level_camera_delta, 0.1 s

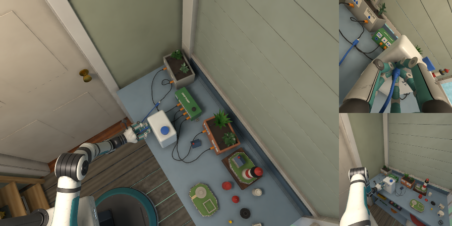R -181 1307 356, 84 23 50, 49 11 -87, 10, tips 0 -12 145, 15 -5 143, 5 13 146, -7 10 143, -10 -5 144. Base. Camera 1474, -4 95 32, 100 4 0

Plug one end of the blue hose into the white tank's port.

R501504501524499517504t500522485i474507481m483469473r516479480l526512477 B500500500
